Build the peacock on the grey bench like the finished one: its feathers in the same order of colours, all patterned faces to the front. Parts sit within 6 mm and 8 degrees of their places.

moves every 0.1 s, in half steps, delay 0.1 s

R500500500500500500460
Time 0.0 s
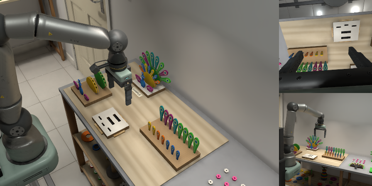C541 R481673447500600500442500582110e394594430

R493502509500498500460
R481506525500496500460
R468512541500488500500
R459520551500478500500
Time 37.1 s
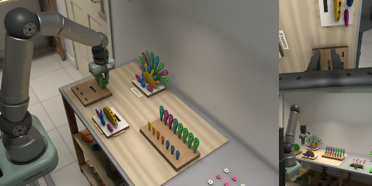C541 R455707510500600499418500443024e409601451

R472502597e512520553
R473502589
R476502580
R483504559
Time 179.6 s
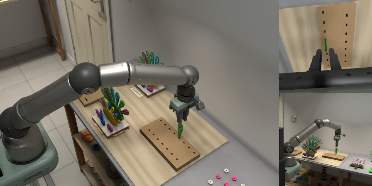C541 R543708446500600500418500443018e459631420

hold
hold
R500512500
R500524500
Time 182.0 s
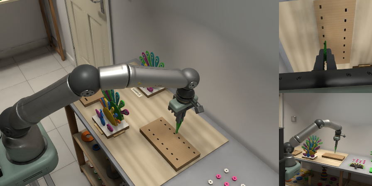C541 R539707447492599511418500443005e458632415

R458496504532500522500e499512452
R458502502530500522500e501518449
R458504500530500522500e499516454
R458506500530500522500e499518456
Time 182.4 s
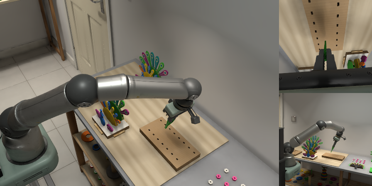C541 R530707447477591533418500443005e458634405

R456506501529500520500
R454508501531500520500
R451508499532500522500
R449508497530500522500
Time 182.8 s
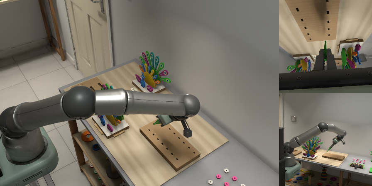C541 R520709447464577553418500443005e457638395

R447506498530500522500
R443506496532500522500
R441508497532500522500
R437506497529500520500
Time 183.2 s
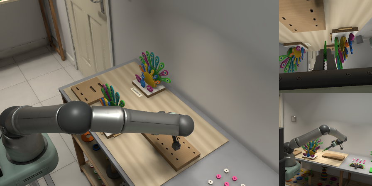C541 R507710447453556568418500443005e454643384

R435504500525500519500
R442506503518500513500
R453508509511500506500
R469508511
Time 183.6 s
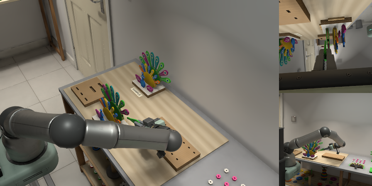C541 R495712447448541575418500443005e450645376

R485506510
R493506509
R497504507
hold
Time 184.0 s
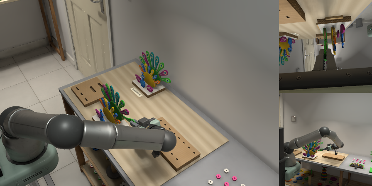C541 R492713449448540575418500443005e449644376

R500500500
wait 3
R498502502
R495502505
R493502507
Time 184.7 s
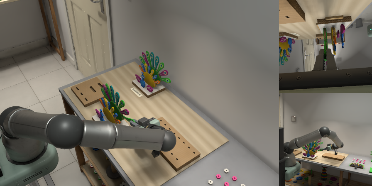C541 R492713450448540575418500443005e449644376

R495504509
R495506509
R493504509
R493504509
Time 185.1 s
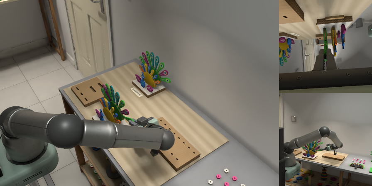C541 R490714452448540575418500443005e449644377

R495504509
R495504509
R493504509
R493506509
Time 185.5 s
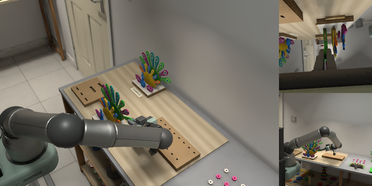C541 R489715454448540575418500443005e450644377

R495506507
R495504507
R495502505
hold
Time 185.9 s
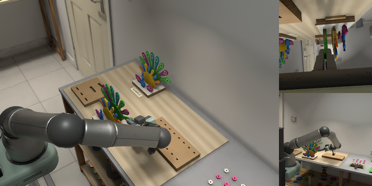C541 R488716455448540575418500443005e450644377

R500500500
hold
R500500500500500502513
hold
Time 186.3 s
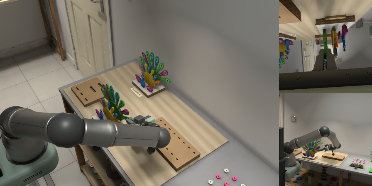C541 R488716455448540575418500443005e450644377

hold
hold
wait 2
R508494489
R517488477
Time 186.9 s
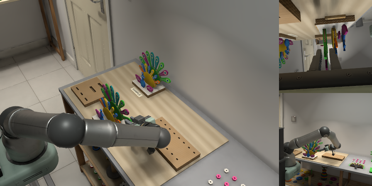C541 R488716455448540575418500443018e450644377

R525480464
R530470457
R532452455
R530436457500500500540
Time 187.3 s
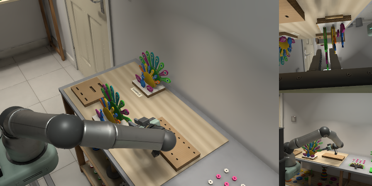C541 R494710447448540575418500443018e449643376

R527424462500500500540
R524420468500500500540
R517422475500498500540
R511432482500498500540
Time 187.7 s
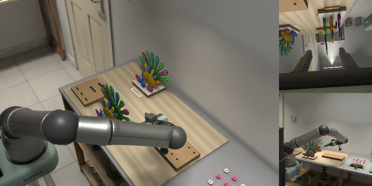C541 R499693439448540575417500443079e446638377

R508450489500500500516
R507466493
R503484495
hold
